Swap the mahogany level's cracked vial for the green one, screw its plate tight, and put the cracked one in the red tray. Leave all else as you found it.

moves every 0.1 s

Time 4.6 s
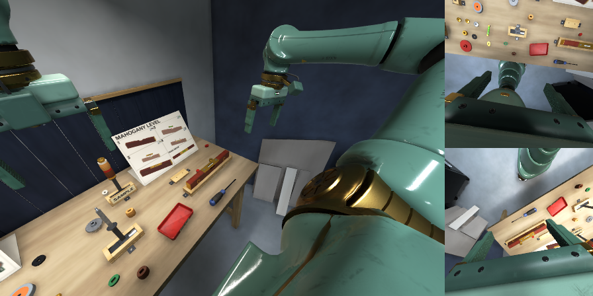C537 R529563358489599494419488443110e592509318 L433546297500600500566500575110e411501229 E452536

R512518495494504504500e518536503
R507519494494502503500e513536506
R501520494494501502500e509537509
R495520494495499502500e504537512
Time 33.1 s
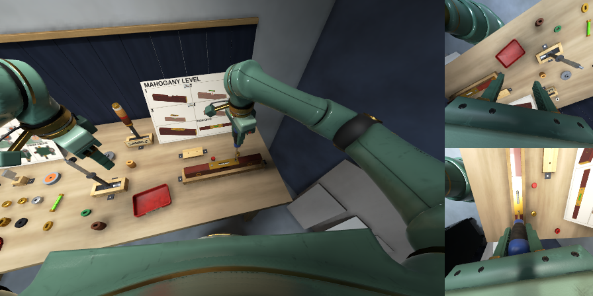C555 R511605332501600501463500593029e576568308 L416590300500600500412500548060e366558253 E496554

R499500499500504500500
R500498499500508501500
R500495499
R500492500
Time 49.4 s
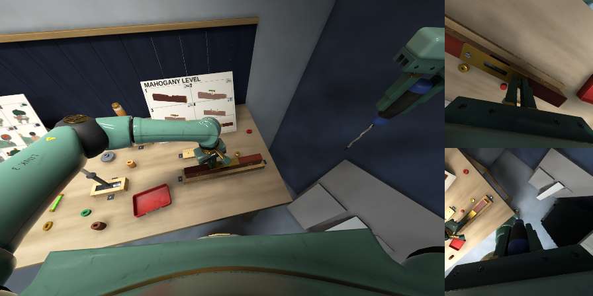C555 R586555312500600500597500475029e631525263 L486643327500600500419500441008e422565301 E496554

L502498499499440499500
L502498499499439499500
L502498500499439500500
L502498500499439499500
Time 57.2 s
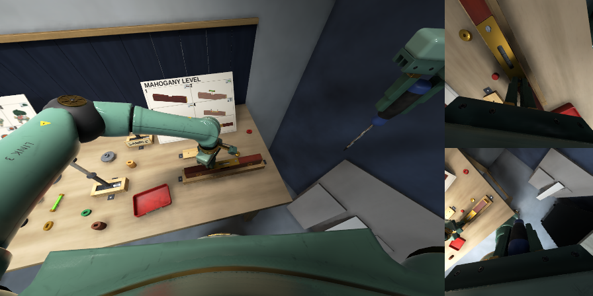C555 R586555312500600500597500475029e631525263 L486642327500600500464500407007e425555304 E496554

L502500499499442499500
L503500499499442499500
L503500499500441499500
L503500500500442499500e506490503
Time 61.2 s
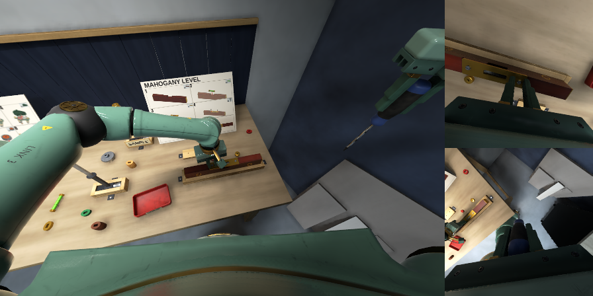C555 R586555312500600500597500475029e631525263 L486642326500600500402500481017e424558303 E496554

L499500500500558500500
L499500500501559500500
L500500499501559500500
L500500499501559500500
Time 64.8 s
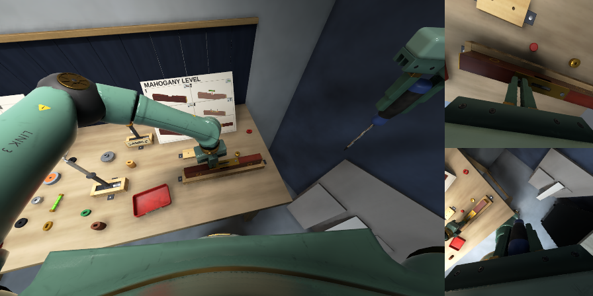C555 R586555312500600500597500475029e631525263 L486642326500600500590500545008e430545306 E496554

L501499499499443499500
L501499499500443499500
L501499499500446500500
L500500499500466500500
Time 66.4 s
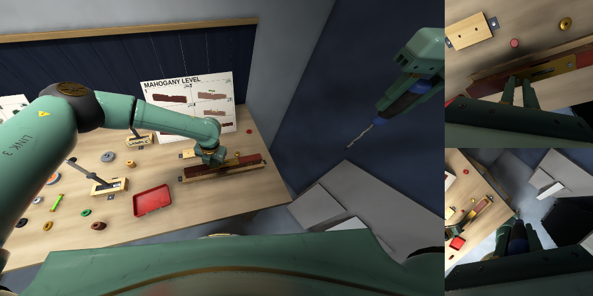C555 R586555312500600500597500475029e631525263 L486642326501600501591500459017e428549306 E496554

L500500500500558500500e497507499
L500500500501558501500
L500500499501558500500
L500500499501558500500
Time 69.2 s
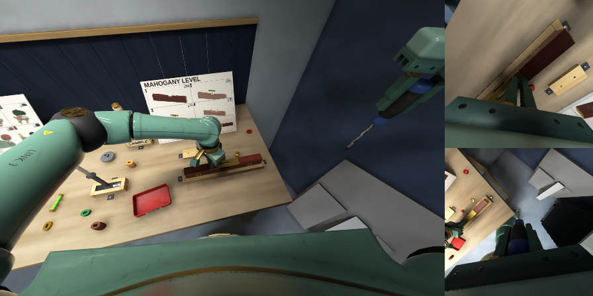C555 R586555312500600500597500475029e631525263 L486642326500600500421500562008e423561302 E496554

L501500499499442500500
L501501498500442500500
L501501498500442499500
L501501498499442499500e502493502
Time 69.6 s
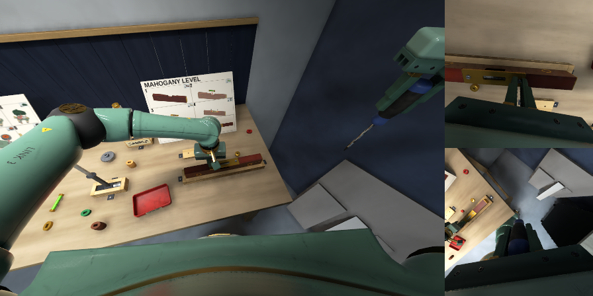C555 R586555312500600500597500475029e631525263 L486642327501600500402501482008e423559303 E496554

L501501499498442499500
L501501499499442499500
L501501498499442500500
L502501498499442500500
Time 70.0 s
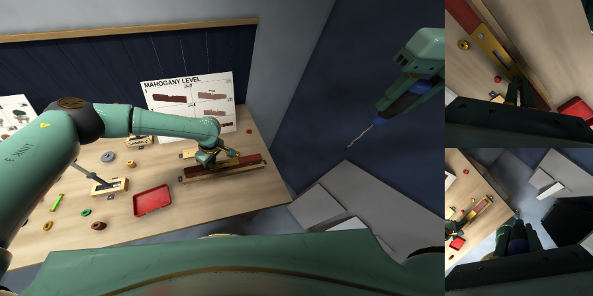C555 R586555312500600500597500475029e631525263 L486642327501600500440501420008e424556304 E496554

L502501499499442499500
L502501499499443499500e504492502
L502501499499443499500
L502501499499442499500
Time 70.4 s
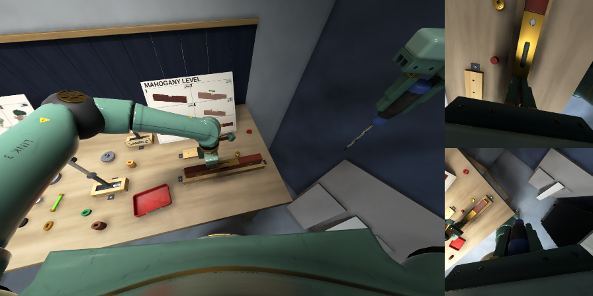C555 R586555312500600500597500475029e631525263 L486642327500600501531500405008e426553305 E496554

L502501499499442499500
L502501499499442499500
L502501499499442499500
L502501499500443499500e506490502
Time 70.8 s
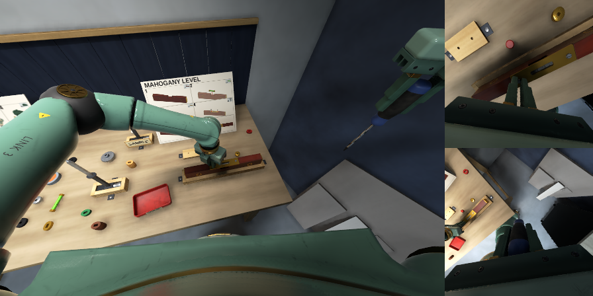C555 R586555312500600500597500475029e631525263 L486642327500600501592500461008e427550305 E496554

L501501499500443499500
L501501499499442499500
L501501499499442499500
L501501499499442499500
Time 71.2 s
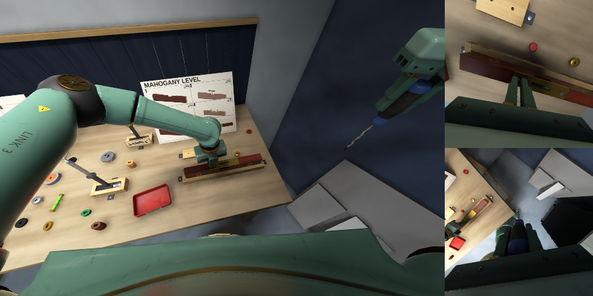C555 R586555312500600500597500475029e631525263 L486642326500600501590500543008e430546306 E496554

L501501499499442499500e510490502
L500501499499442499500
L500501499499446500500
L500500499500466500500
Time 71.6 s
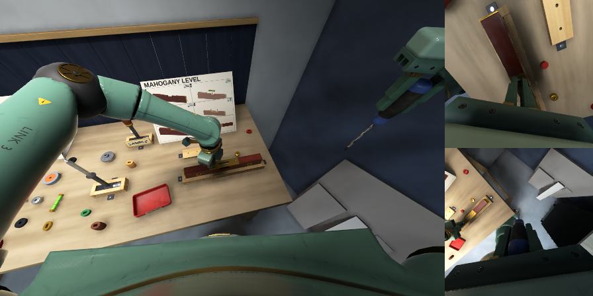C555 R586555312500600500597500475029e631525263 L486642326500600500532500595008e433541307 E496554

L500499499500488500500
L500498499500498500500
hold
hold
L500499499
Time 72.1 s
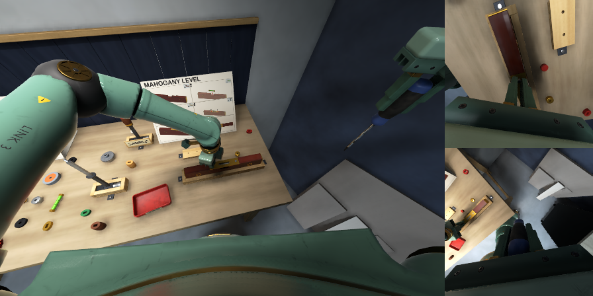C555 R586555312500600500597500475029e631525263 L486641326500600500527500596008e434540307 E496554

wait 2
L500501499
L500502499500500500510
L500502499
hold
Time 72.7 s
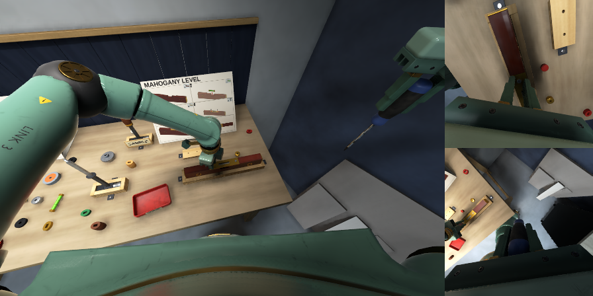C555 R586555312500600500597500475029e631525263 L486642326500600500527500596018e434541307 E496554

L500500500
L500499500500504500500
L500497500500524500500
L500495500500545499500
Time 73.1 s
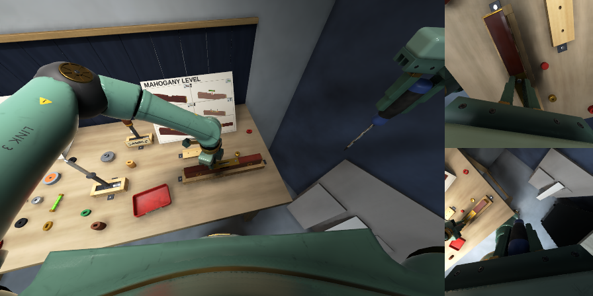C555 R586555312500600500597500475029e631525263 L486642326500600500541500591018e433541307 E496554

L500493500500555499503
L501493500501557500500
L505495501501557500500
L509497501501557501500
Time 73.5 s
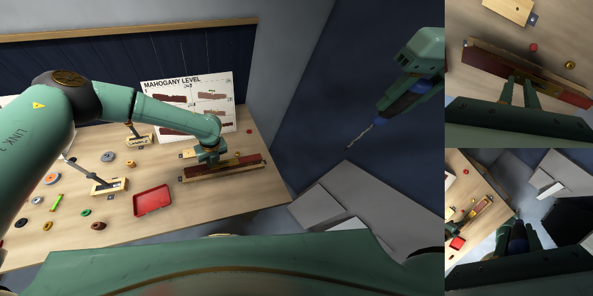C555 R586555312500600500597500475029e631525263 L487639327501600500595499532021e430545306 E496554

L512499502501558501500e508510500
L513500503501557500500e509510500
L514500502500557500500
L515499502500558500500
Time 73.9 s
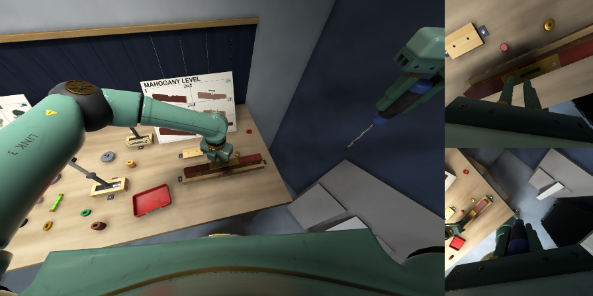C555 R586555312500600500597500475029e631525263 L491639328501600500592499460021e432549306 E496554

L516499503501557500500
L516500503501557500500
L516500503501557500500
L516500503501557500500
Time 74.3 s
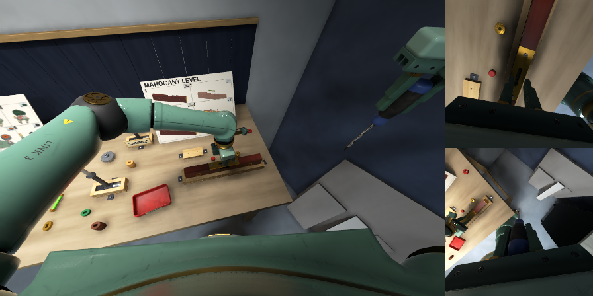C555 R586555312500600500597500475029e631525263 L499639329500600499520499402021e437555305 E496554

L516499503501557500500e513508497
L515499503501557500500e513507497
L513500502501558500500e512508497
L512500502501558500500e510508497
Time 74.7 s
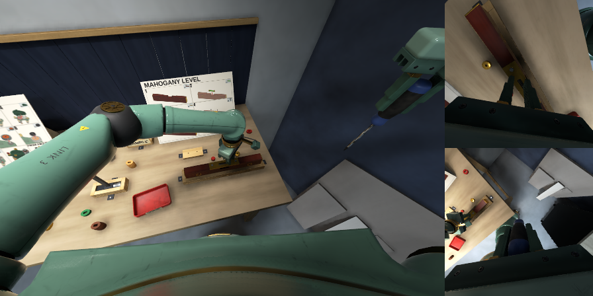C555 R586555312500600500597500475029e631525263 L506639331500600499440500420021e443559304 E496554

L510500502501557500500e509508497
L510499502501557499500e508508497
L508499501501557499500e507507497
L507500501501557500500e506507496
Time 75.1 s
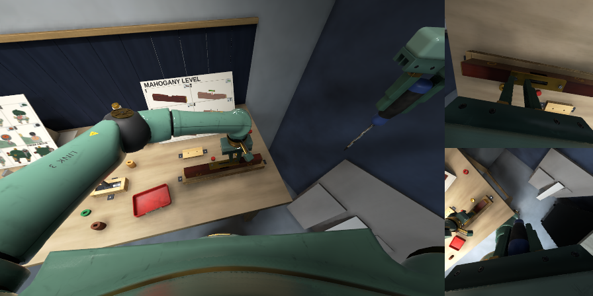C555 R586555312500600500597500475029e631525263 L510639332500600499400500492021e447563303 E496554

L506501501501558500500e505507496
L503503500501558500500e503507497
L501503500501557500500
L500503500501557500500
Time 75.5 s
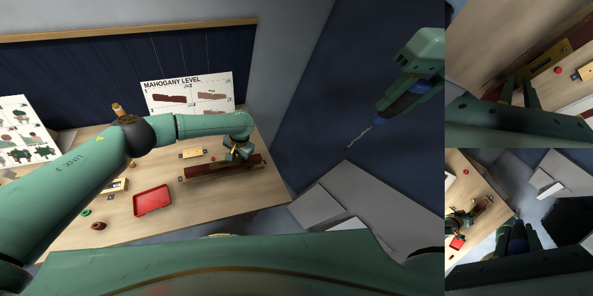C555 R586555312500600500597500475029e631525263 L511640332500600500428500569021e449566301 E496554

L500503500501557499500
L500504500501551499500
L500504500501532500500
L500503500
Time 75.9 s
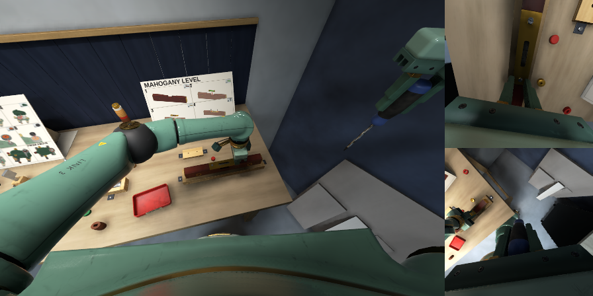C555 R586555312500600500597500475029e631525263 L511642332501600500488500599021e449569300 E496554

L500501499
hold
hold
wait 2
L500501500
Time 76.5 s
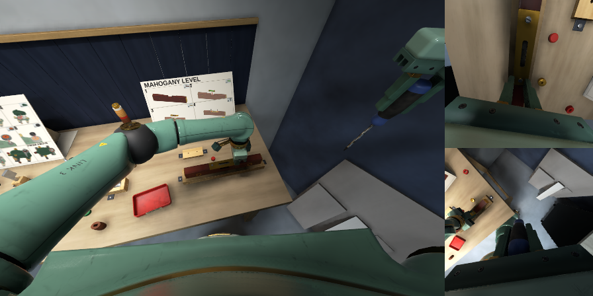C555 R586555312500600500597500475029e631525263 L511642332500600500489500599021e449569300 E496554

hold
hold
hold
L499500501500500500496
L499500503500500500479
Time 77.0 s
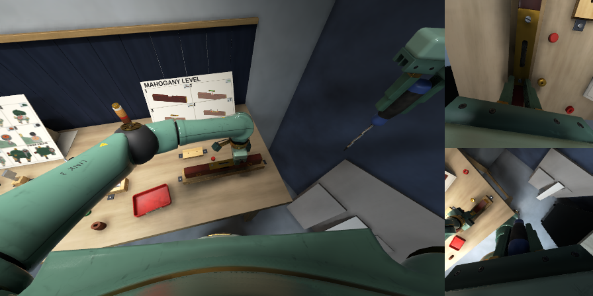C555 R586555312500600500597500475029e631525263 L511642332500600500489500599016e449569300 E496554

hold
hold
hold
L500500500500496500500
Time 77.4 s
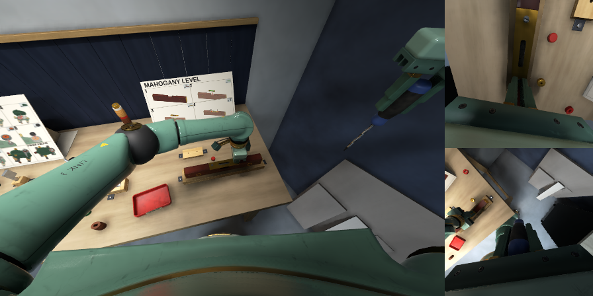C555 R586555312500600500597500475029e631525263 L511643333500600500489500599007e449569300 E496554

L500499500500476500500e500496502
L500499500500455500500
L500499500499445500500
L500499500499442500500
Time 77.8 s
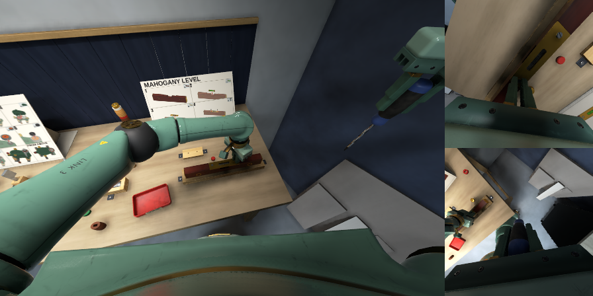C555 R586555312500600500597500475029e631525263 L511642333500600500431500573007e450568300 E496554

L500499500500442500500e500495501
L500499499500442500500
L500499499500442499500e500493503
L500500499499442499500
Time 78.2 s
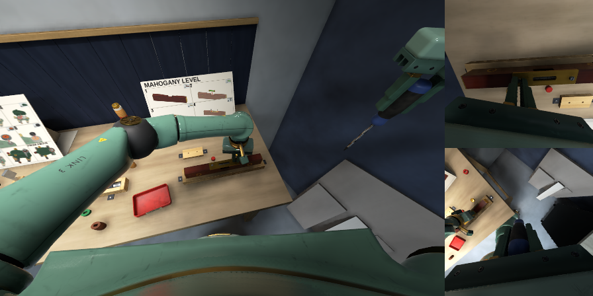C555 R586555312500600500597500475029e631525263 L511642333501600501400501495007e450566301 E496554

L501500499499442500500
L501500499499442500500
L502499499499442499500e502493502
L502499499499442499500
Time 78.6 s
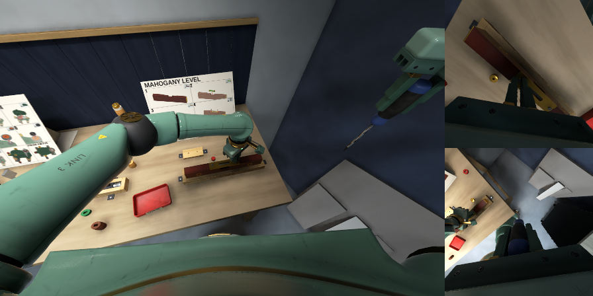C555 R586555312500600500597500475029e631525263 L511643333500600500438500422007e450564302 E496554

L502499499499442500500
L502499500500442499500
L503499500500442499500
L503499500500442499500e503492502
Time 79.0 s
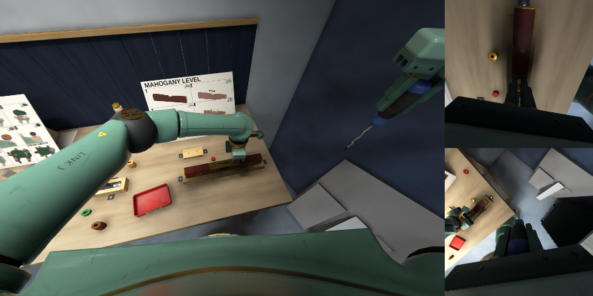C555 R586555312500600500597500475029e631525263 L511643333500600500507500400007e451562303 E496554

L503499500499441499500
L503499501500442499500
L503499501500442499500e502491501
L502499501500442499500
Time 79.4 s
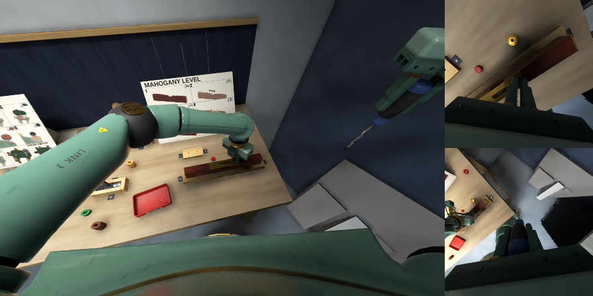C555 R586555312500600500597500475029e631525263 L511642333500600500586500449007e452558303 E496554

L502500501500441499500
L502500501500441499500
L502500501500442499500e505490501
L502500501500443499500
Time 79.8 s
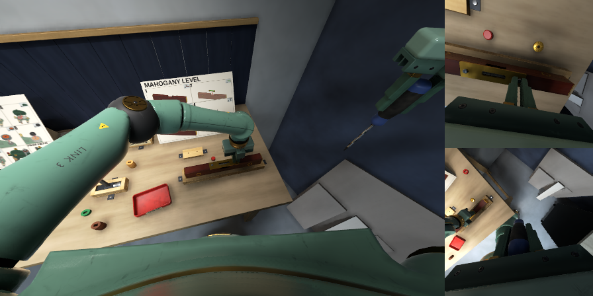C555 R586555312500600500597500475029e631525263 L511642333500600500595500532007e454555304 E496554

L501500501500442499500e502496501
L501500501500441499500
L501500501500442499500
L501500501500446500500
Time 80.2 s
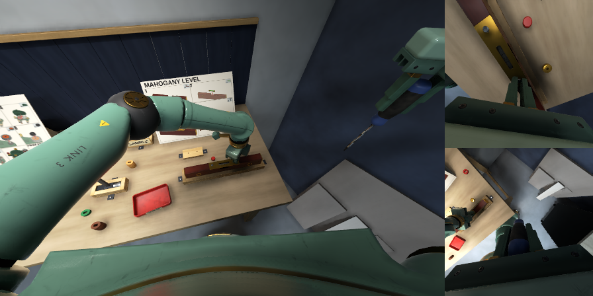C555 R586555312500600500597500475029e631525263 L511642333500600500548500588007e455552304 E496554

L500500501500465500500
hold
hold
hold
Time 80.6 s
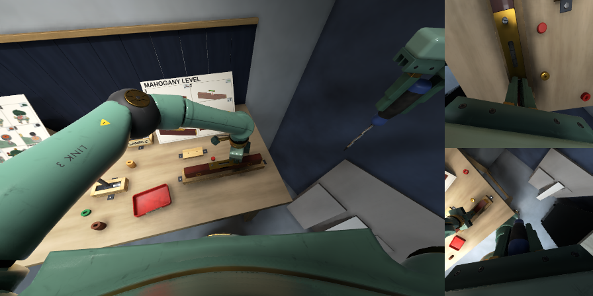C555 R586555312500600500597500475029e631525263 L511642333500600500519500598007e456551304 E496554

L500500500501524500510
L500500500501547500500
L500500500501558500500
L499499500501558500500
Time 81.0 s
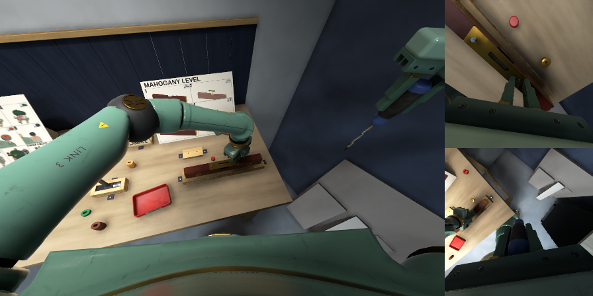C555 R586555312500600500597500475029e631525263 L511642333501600500575499567017e454554304 E496554

L500499499500558500500
L500500500500558500500e498507499
L499500500501558500500
L500500500501558500500
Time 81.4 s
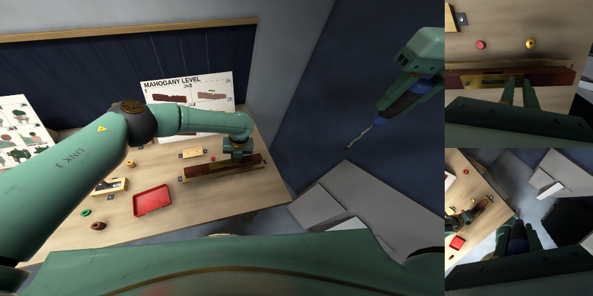C555 R586555312500600500597500475029e631525263 L511642333501600500599499487017e452557303 E496554

L500500499501558501500
L500500499501558501500
L500500499501558500500e498505499
L500500500501558500500
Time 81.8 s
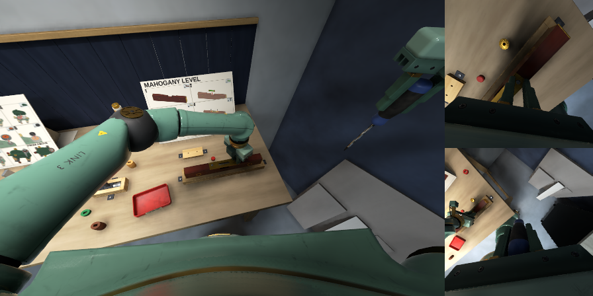C555 R586555312500600500597500475029e631525263 L511642333500600500556500417017e451561303 E496554

L499499500501558500500
L499499500501558500500
L500500500501558500500
L500500500501558500500
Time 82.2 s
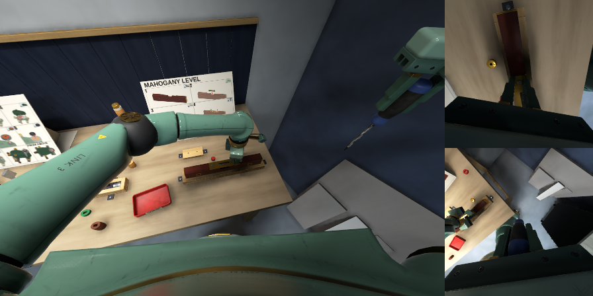C555 R586555312500600500597500475029e631525263 L511642333501600500484500401017e450564302 E496554

L500500499501558500500e500503499
L499500500501558501500
L500499500501558501500
L500500499501557500500
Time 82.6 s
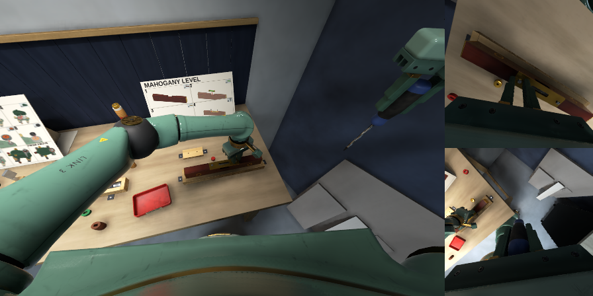C555 R586555312500600500597500475029e631525263 L511642333500600500410500457017e450566301 E496554

L500500499501558500500
L500500500501558500500
L500500500500559500500e500502499
L500500500500558500500
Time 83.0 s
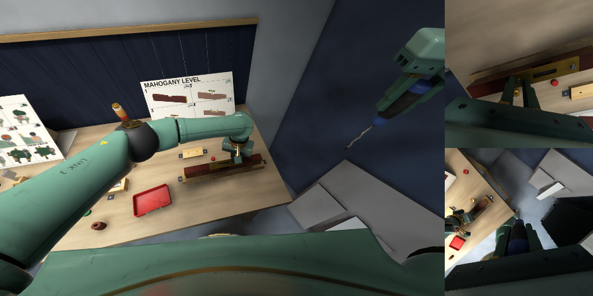C555 R586555312500600500597500475029e631525263 L511643333500600500408500540017e450568301 E496554

L500499500501558500500
L500499499501558500500
L499499499501557500500
L500500499501554500483
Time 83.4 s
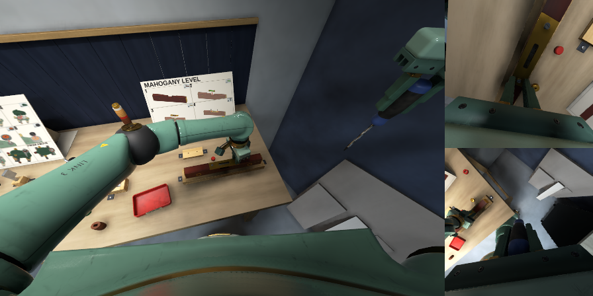C555 R586555312500600500597500475029e631525263 L511642333500600500469500595017e450570300 E496554

L500500500500535500500
L500500500500513500500
hold
L500500500500496500500e499496501
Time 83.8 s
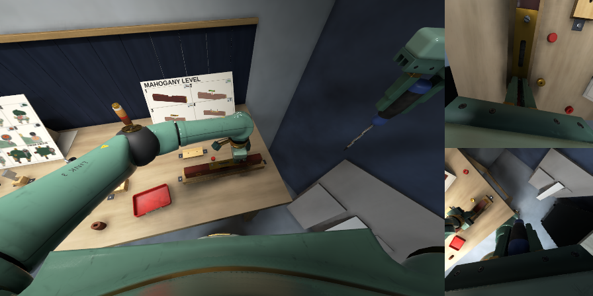C555 R586555312500600500597500475029e631525263 L511642333500600500489500599008e450570300 E496554

L500500500500476500500
L500500500500454500500
L500500500500444500500
L500500500499443499500
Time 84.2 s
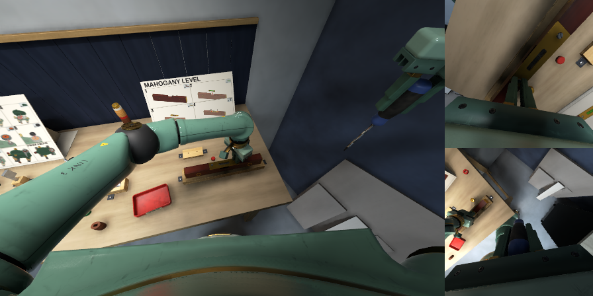C555 R586555312500600500597500475029e631525263 L511642333500600500431500572007e450569300 E496554

L500500500499442499500e500495502
L500500499499442500500
L500500499499443500500
L501500499499442500500
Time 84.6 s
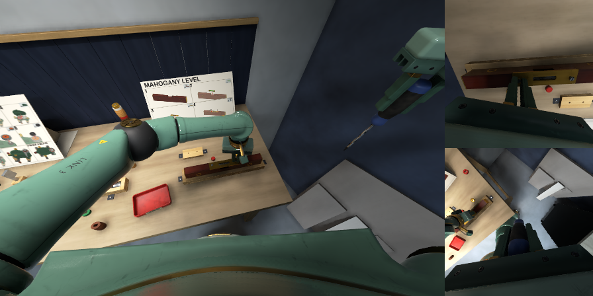C555 R586555312500600500597500475029e631525263 L511642333500600500400500496008e450567301 E496554

L501500499499441500500
L501500499500442500500e502493502
L501500499500442500500
L502500499499442499500
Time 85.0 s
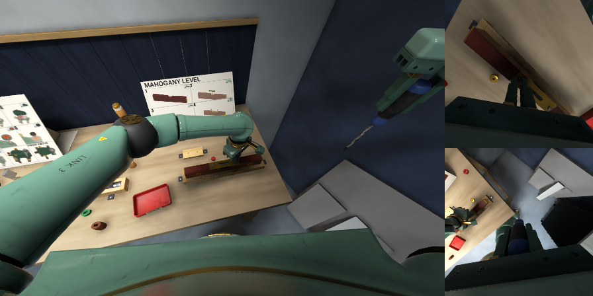C555 R586555312500600500597500475029e631525263 L511643333500600500438500422008e450565302 E496554

L502500499499442499500
L502500500499442499500
L502500500499442499500e503492503
L503500500500442499500
